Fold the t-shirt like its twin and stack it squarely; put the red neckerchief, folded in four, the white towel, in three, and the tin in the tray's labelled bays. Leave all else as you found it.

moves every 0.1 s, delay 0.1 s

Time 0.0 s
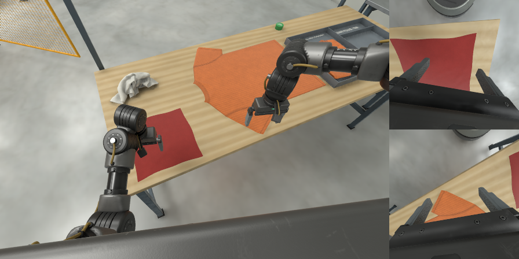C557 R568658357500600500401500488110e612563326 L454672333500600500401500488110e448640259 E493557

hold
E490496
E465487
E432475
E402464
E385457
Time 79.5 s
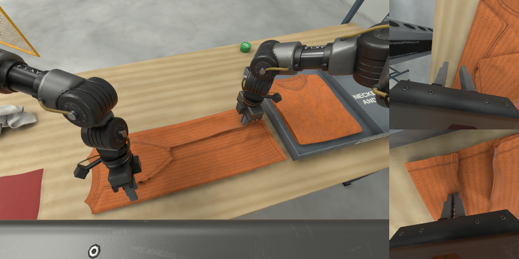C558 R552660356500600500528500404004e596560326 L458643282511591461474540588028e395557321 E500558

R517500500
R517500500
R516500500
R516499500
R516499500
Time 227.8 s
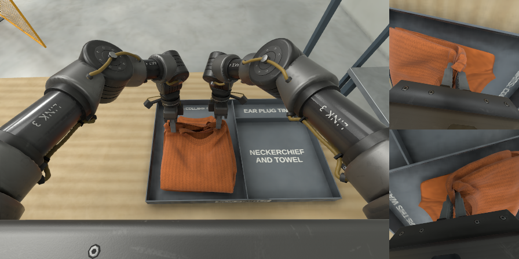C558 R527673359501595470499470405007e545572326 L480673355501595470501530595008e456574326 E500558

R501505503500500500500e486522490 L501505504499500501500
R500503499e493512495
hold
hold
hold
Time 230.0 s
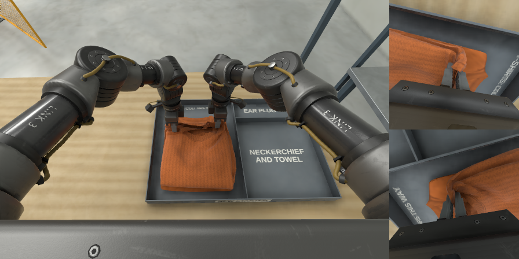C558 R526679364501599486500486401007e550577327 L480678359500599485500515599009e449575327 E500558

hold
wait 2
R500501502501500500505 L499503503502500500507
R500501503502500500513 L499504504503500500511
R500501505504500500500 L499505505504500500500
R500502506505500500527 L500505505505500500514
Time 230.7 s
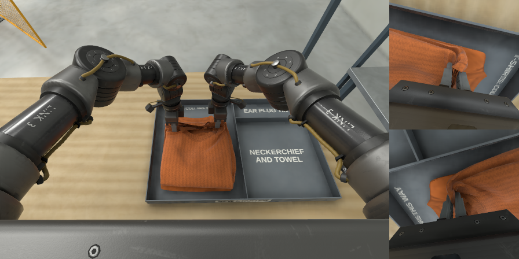C558 R526679364501599488500488401007e552576327 L480679360500599489500511599020e448575327 E500558

R500501506505500500500 L500502506506501500500
R500501505505500501531 L500501506506501500507
R499501503504500501500 L500501505504500500500
R500501503503500500500 L500501503503500500500
R500500502502500500500
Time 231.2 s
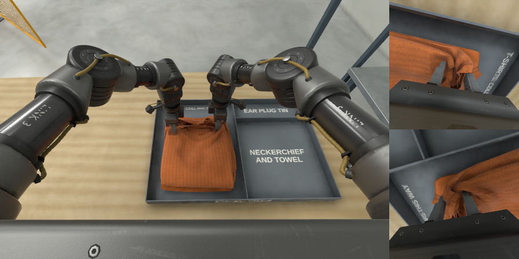C558 R526679367500600495500495400040e556575328 L480680362500600496500504600040e446575327 E500558

hold
hold
hold
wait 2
R500499501501500500500 L500499502501500500500
R500498502503501500500 L500497503502499500500
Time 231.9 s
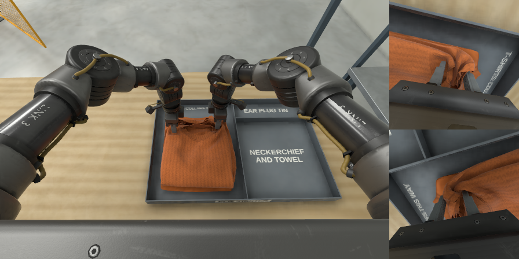C558 R526679367500600497500497400040e557575328 L480679363500600498501502600040e445574327 E500558

R500497506504501500500 L500496506504499500500
R500497509505500500500 L500496509505500500500
R500497513506500500500 L499497514506500500500
R500498515507500500500 L499498517507500500500
R500499516507500500500 L499499518507500500500
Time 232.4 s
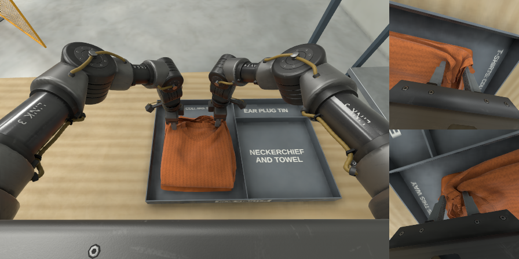C558 R526678372500600507499507400040e559574328 L479678368500600507500493600040e444573328 E500558

R500499516507500500500 L499499517507500500500
R500500516507500500500 L500499517507500500500
R500500516507500500500 L500500517507500500500
R500500516507500500500 L500500518507500500500
R500500515506500500500 L499500518506500500500
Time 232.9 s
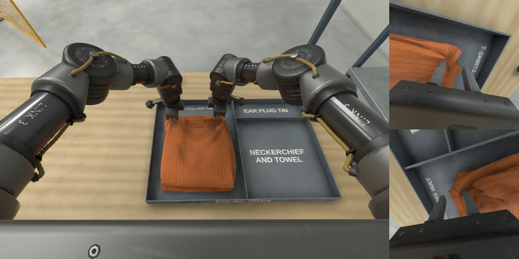C558 R526677380500598518499518402040e559575328 L479678377500598518500482598040e445574328 E500558

R500500514506500500500 L500500517506500501500
R500500513506500500500 L500499516506500501500e503507498
R501496511505500500500 L499495512505500500500
R501492507 L497491508503500500500
R502487504 L498487505
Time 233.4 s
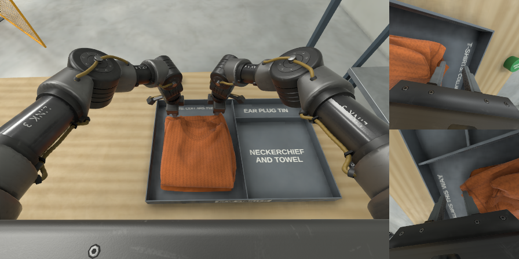C558 R527676387500596527499527404040e559574328 L478675385499596527500473596040e445575327 E500558

R502485501501500501500 L498486501
R503484501 L498485500
R503485501500500500500 L497484501
R503484501 L497484501
R502484500 L497484501
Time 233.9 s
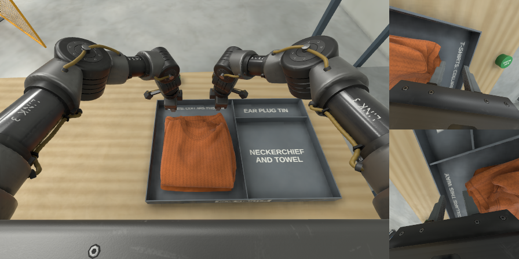C558 R528669388499596528499528404040e563568330 L477669385499596528500472596040e441569329 E500558

R502486500 L497486500
R502488501 L498489500
R502492500 L500491500
R502494500 L500494500
R501496501 L499497500
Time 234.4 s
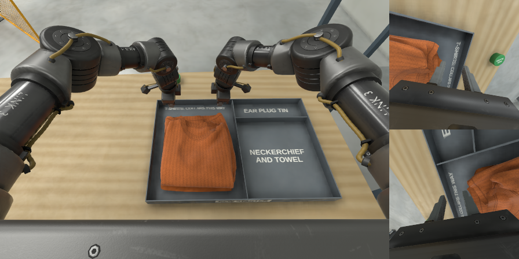C558 R529663388499596527499527404040e566564330 L476662386499596528500472596040e439565330 E500558

hold
hold
hold
hold
R500501497499500500497
R500502493498500500500
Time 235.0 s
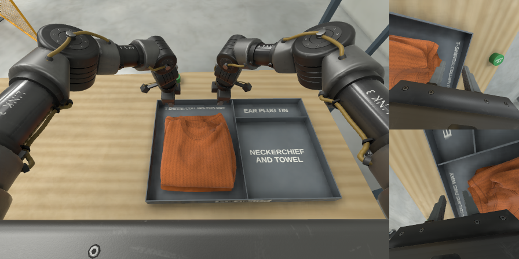C558 R529662388499596527499527404040e566564330 L476662386499596528500472596040e438565330 E500558

R499503490497500500500
R499504487496500500489
R500506484494499500500e499498500
R500506481493499500494e500499500
R499506481493500500500e499501500
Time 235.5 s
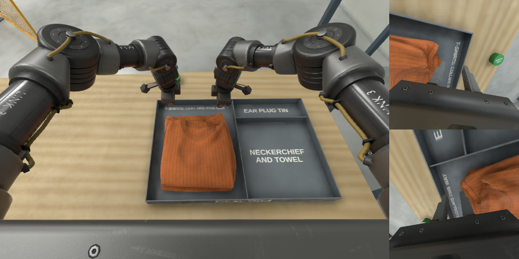C558 R529664382499598520500520402021e566564330 L476662386499596528500472596040e438565330 E500558

R500507480493500500493
R500506480493500499500
R500506480493500499495
R499506480493500500500
R500507481493500500500
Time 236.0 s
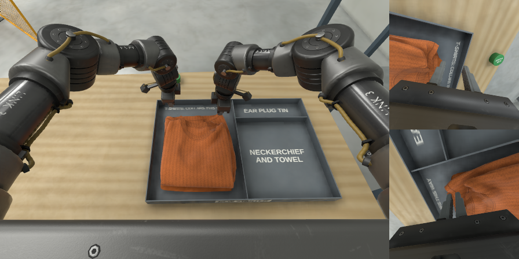C558 R529668371500600508500508400007e566566330 L476662386499596527500473596040e438565330 E500558

R500509484494500500500
R499512486496500500500
R499514490498500500500
R500515494499500500503
R501515496500500500503
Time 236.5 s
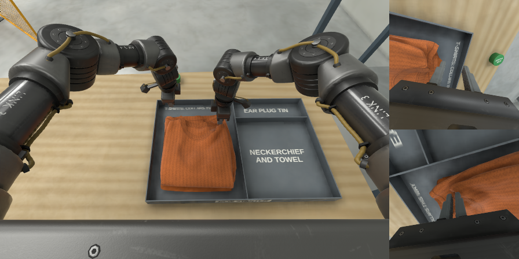C558 R528673364500600500500500400007e566570329 L476662386499596528500472596040e438565330 E500558

R500513497500500500503
R500510497500500500497
R500508498500500500495
R500504499
R500501500500500500507
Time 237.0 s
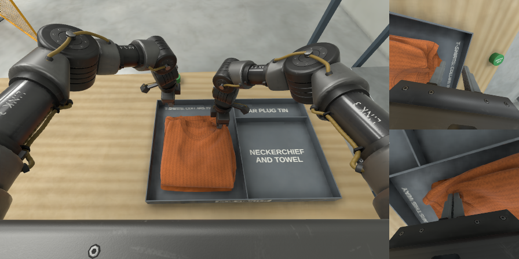C558 R529679363500600500500500400000e565574328 L476662386499596528500472596040e438565330 E500558

hold
hold
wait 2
R501501501
R502501502
R503501503
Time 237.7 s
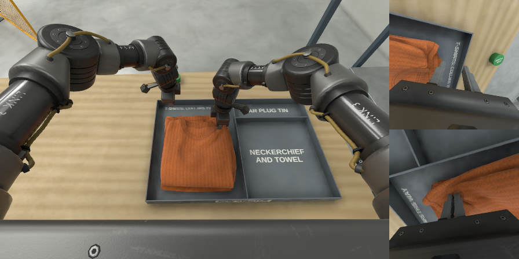C558 R529679363500600500500500400004e565574328 L476662386499596528500472596040e438565330 E500558

R503501504
R504501505
R505501507
R506501507
R505501507
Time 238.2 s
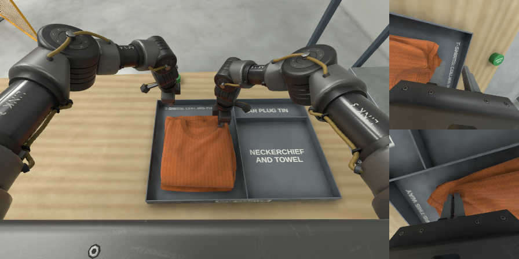C558 R531679366500600500500500400004e564575328 L476662386499596528500472596040e438565330 E500558

R505501507
R504501505
R503501504
R502501503
hold
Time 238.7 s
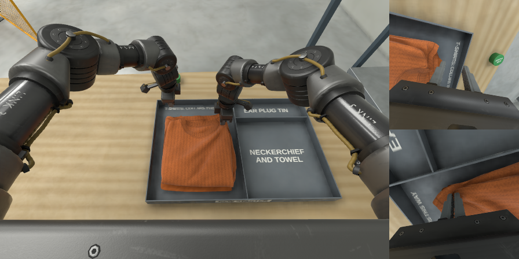C558 R533680369500600500500500400004e563575328 L476662386499596528500472596040e438565330 E500558

hold
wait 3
R501497500
R501493500
R501489500
R502487498500500499511
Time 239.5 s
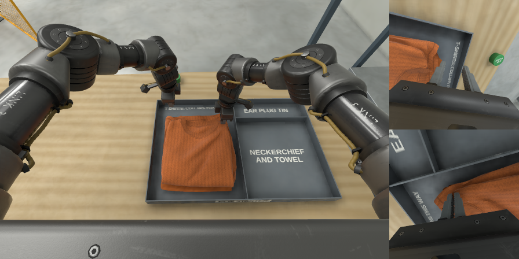C558 R533677368500600500500500400004e565573328 L476662386499596527500473596040e438565330 E500558

R505485494500504500500
R507485490500508500520
R510485488500510500500e522485502
R511486486500510500511e523487501
R512486485500511500500
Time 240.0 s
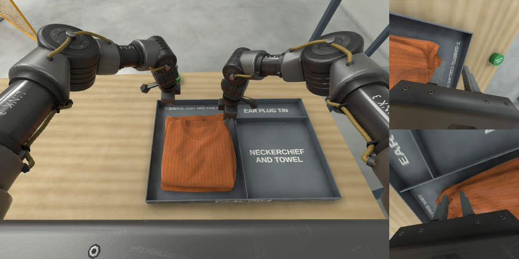C558 R537670364500600500487500401037e575567330 L476662386499596528500472596040e438565330 E500558

R511487486500511500508
R510488488500509500500
R508491489499508500505
R507492492499506500500
R504495494500504500500
